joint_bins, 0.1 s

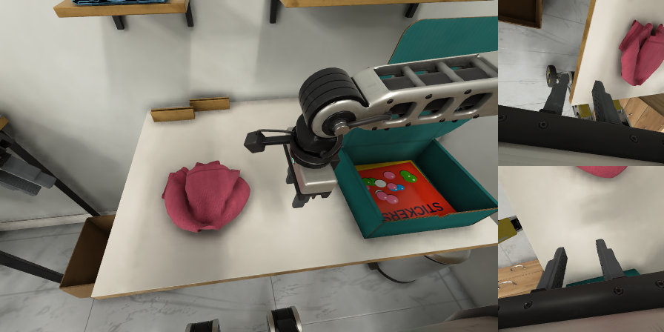R joints 91 45 -97 131 -99 85 -2, 332 -132 898, 9 0 -100, 100 -1 9, 43. L joints 52 78 -50 99 -73 86 17, 397 347 921, -1 -43 -90, -2 -90 43, 35. Torso joints 380. Base. Head -8 50. Camera 116 -11 1248, 64 -9 -77, -14 -99 0

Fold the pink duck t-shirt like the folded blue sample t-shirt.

128 127 128 126 129 128 130 99 129 127 128 129 127 128 130 80 128 128 128 128 128 128
